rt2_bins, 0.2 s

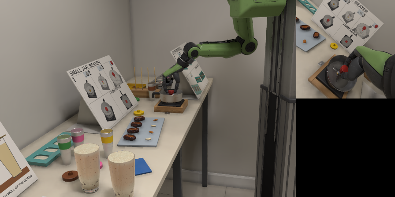R 351 -246 93, 0 0 -100, 97 -24 0, 13, tips 12 26 125, 17 65 126, 6 44 73, -10 41 65. Base. Camera 621 1272 510, -10 -95 -28, -99 11 -5

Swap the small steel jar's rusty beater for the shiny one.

0 128 128 128 128 128 128 254 128 121 129 128 135 130 128 128 128 128 128 128 128 128 128
